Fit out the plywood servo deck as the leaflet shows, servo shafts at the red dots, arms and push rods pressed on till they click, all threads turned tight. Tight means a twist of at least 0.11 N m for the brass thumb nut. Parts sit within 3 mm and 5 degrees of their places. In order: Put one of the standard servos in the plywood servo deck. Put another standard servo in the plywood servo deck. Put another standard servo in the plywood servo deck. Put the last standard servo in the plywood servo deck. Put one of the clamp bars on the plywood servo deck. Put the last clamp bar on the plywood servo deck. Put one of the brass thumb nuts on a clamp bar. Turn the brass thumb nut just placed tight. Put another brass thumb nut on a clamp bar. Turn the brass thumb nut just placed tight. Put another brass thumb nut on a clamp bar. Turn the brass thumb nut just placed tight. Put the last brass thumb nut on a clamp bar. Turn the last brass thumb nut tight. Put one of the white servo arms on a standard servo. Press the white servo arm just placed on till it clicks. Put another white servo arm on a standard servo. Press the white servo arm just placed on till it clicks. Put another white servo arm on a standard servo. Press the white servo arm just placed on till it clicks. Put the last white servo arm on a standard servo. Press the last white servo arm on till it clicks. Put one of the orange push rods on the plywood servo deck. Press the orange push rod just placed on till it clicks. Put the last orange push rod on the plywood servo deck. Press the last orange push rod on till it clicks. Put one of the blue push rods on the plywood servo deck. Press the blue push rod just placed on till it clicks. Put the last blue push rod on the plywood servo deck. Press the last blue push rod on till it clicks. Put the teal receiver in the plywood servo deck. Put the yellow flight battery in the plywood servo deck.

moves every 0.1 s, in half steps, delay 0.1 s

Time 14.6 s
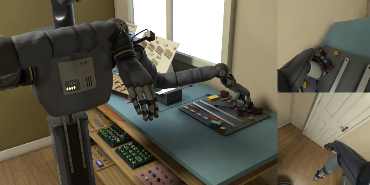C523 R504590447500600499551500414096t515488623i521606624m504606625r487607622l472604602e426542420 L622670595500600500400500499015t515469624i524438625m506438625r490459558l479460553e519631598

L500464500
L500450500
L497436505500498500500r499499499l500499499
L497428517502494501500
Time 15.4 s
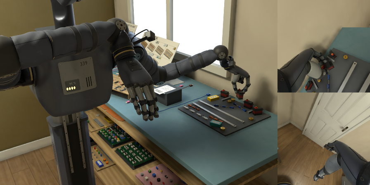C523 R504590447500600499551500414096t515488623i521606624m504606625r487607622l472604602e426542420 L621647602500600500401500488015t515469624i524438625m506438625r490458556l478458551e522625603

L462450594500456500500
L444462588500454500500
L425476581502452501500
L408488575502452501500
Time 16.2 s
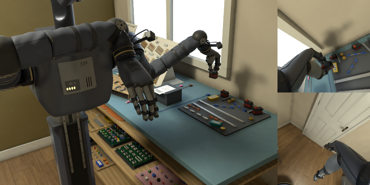C523 R503590447500600499551500414096t515488623i521606624m504606625r487607622l472604602e426542420 L593634637500600500429500429015t515469624i524438625m506438625r490458556l478458551e507626608

L395502569501454503500
L395500569500454500500
L395500569500454500500
L396498568501454503500
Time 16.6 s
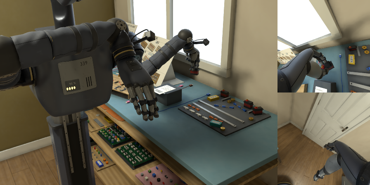C523 R504590447500600499551500414096t515488623i521606624m504606625r487607622l472604602e426542420 L571634652501600500457500410015t515469624i524438625m506438625r490458556l478458551e495628608

L396498568501454503500
L395500569499452502500e459492506
L395500569500452500500
L396498568502454501500
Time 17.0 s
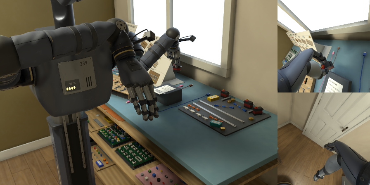C523 R504590447500600499551500414096t515488623i521606624m504606625r487607622l472604602e426542420 L548634667500600499491499400015t515469624i524438625m506438625r490458556l478458551e486628608

L395500565502454501500
L395506558502454501500
L391516544499454502500
L389526533499454502500
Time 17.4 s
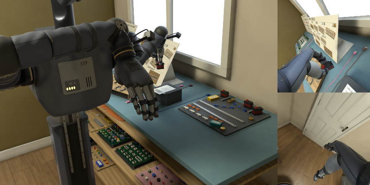C523 R503590447500600499551500414096t515488623i521606624m504606625r487607622l472604602e426542420 L526634681501600500525500403015t515469624i524438625m506438625r490458556l478458551e480626609

L388534523502454501500
L386540515502454501500
L393544510500458500500
L406546508500462500500
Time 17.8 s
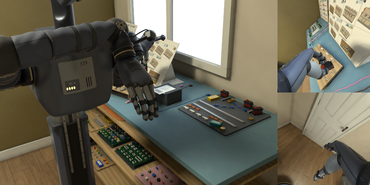C523 R503590447500600499551500414096t515488623i521606624m504606625r487607622l472604602e426542420 L502641686500600500556500417015t515469624i524438625m506438625r490458556l478458551e473627606

L427544505499470502500
L451538503501480503500
L473530502502490501500
L490522501
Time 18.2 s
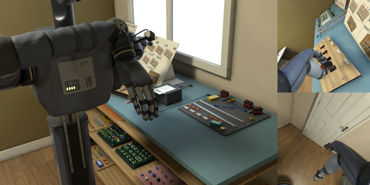C523 R503590447500600499551500414096t515488623i521606624m504606625r487607622l472604602e426542420 L485651688500600499573500432015t515469624i524438625m506438625r490458556l478458551e469630603

L500512500
hold
L500500500t502489497m499506497r500499500
hold
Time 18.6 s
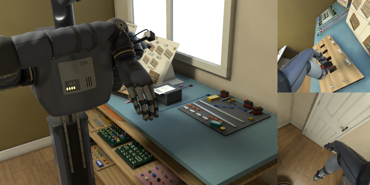C523 R503590447500600499551500414096t515488623i521606624m504606625r487607622l472604602e426542420 L484654688500600500574500433015t515469624i524438625m506438625r490458556l478458551e469631602

hold
hold
L500504500
L498508499500498500500
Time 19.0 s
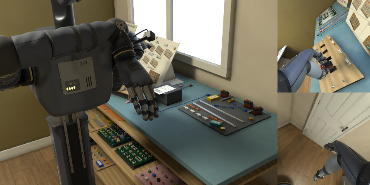C523 R503590447500600499551500414096t515488623i521606624m504606625r487607622l472604602e426542420 L484654688500600500574500433015t516469624i524438625m505438625r490457556l478458551e469631602

L499518497499496502500
L499524497
L499526497501498503500
L499524497502498501500
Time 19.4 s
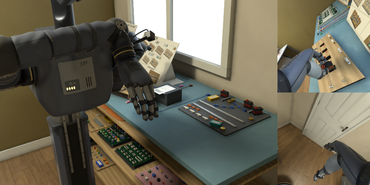C523 R503590447500600499551500414096t515488623i521606624m504606625r487607622l472604602e426542420 L484657687499600499575500434015t516469624i524438625m505438625r490457556l478458551e469632601

L499520497502498501500
L499514497502498501500
hold
hold
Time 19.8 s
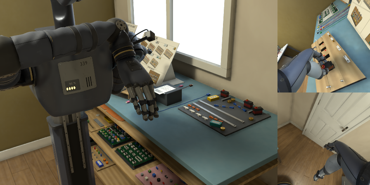C523 R503590447500600499551500414096t515488623i521606624m504606625r487607622l472604602e426542420 L484662687498600501576502436015t516469624i524438625m505438625r490457556l478458551e470633599

hold
hold
Lt500489497m500504498
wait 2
L498500499501502498500
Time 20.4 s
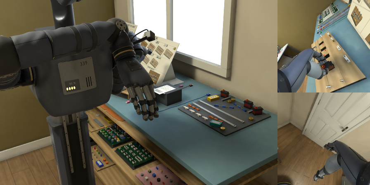C523 R503590447500600499551500414096t515488623i521606624m504606625r487607622l472604602e426542420 L484662687498600501576502436015t515469624i524438625m506438625r490457556l478458551e470634599

L497502501499504497500
L497506501500504496500
L498508499502504497500
L499516497502504497500
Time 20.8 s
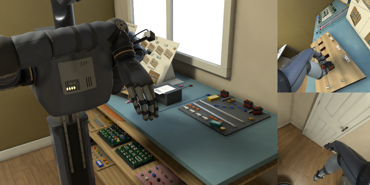C523 R503590447500600499551500414096t515488623i521606624m504606625r487607622l472604602e426542420 L483662687500600501575501434015t515469624i524439625m506438625r490457556l478458551e469634598

L500520500
L500528500
L500526500
L500520500
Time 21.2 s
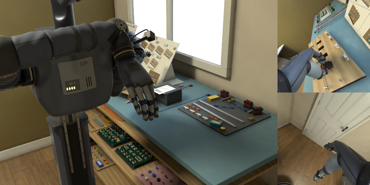C523 R503590447500600499551500414096t515488623i521606624m504606625r487607622l472604602e426542420 L484667687502600502574500433015t515469624i524438625m506438625r490457556l478458551e469635597

L500512500
hold
L498508499
hold
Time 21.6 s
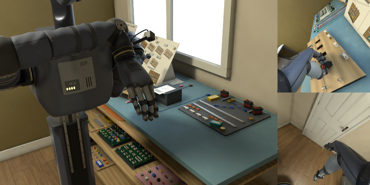C523 R503590446500600500551500414096t515488623i521606624m504606625r487607622l472604602e426542420 L484669687502600502574500433015t515469624i524439625m506438625r490457556l478458551e469636596

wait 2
Lt500494498i500503499m500502499
Lt499500500i500501500m500501500
Lt500502500i500498500m500498500
Lt500503500i500497500m500497500
Lt500504500i500495500m500496500
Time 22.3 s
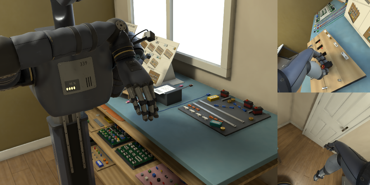C523 R503590447500600500551500414096t515488623i521606624m504606625r487607622l472604602e426542420 L483669687502600502574500433017t515470624i524438625m506437625r490457556l478458551e469636596

Lt500507500i500492500m500495500r500501502l500501501
Lt500508500i500492500m500495500r500503503l501503503
Lt500508501i500492500m501495501r500502506l500501504
Lt500507501m501496501r500501504l501501503
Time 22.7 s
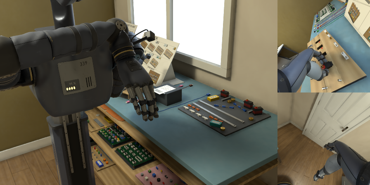C523 R503590447500600499551500414096t515488623i521606624m504606625r487607622l472604602e426542420 L483669687502600502574500433025t515473623i524432625m506432624r490458557l478459552e469636596

Ll501501506
Lt500503501i500498500r500500505
Lt500496500i500502500m500501500r500500504
Lt500491499i500505500m500504500r500499500l500499499
